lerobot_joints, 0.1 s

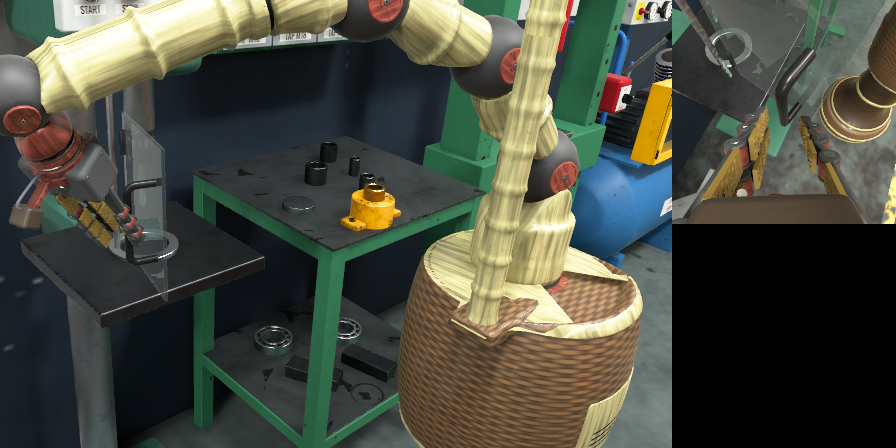R joints -72 39 21 52 -24 96 139, 334 580 242, 26 -53 -81, -89 -45 0, 35. Torso joints 274. Camera -432 970 667, 62 -66 -43, -70 -71 9
{"j1.pos": -72.5, "j2.pos": 38.5, "j3.pos": 20.7, "j4.pos": 51.5, "j5.pos": -24.4, "j6.pos": 95.9, "j7.pos": 138.8, "grip.pos": 27, "t1.pos": 274.4}

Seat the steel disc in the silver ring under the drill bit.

{"j1.pos": -74.9, "j2.pos": 37.7, "j3.pos": 20.6, "j4.pos": 51.6, "j5.pos": -22.9, "j6.pos": 95.7, "j7.pos": 140.1, "grip.pos": 27, "t1.pos": 274.4}
